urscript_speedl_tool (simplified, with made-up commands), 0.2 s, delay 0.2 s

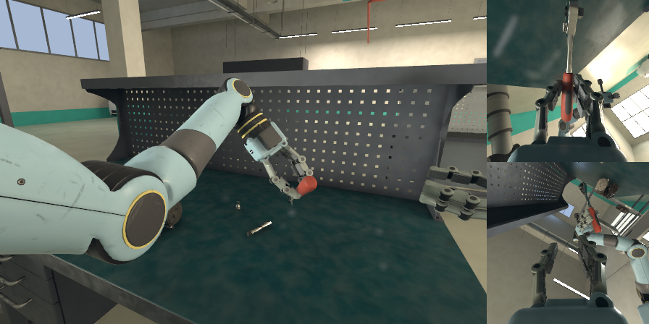R 318 145 393, -77 -8 64, -60 45 -66, 38. L 117 187 463, 61 76 -24, 78 -52 35, 19. Head 26 16. Camera 367, 0 27 96, 100 0 0

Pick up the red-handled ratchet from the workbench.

right: speedl(in_tool([0.000, 0.000, 0.000, 0.00, 0.00, 0.00]), a=5)
right: rq_move(162)
left: speedl(in_tool([-0.141, 0.171, 0.061, -0.28, -0.52, -0.44]), a=5)
left: rq_move(254)
set_head([0.00, 0.00])
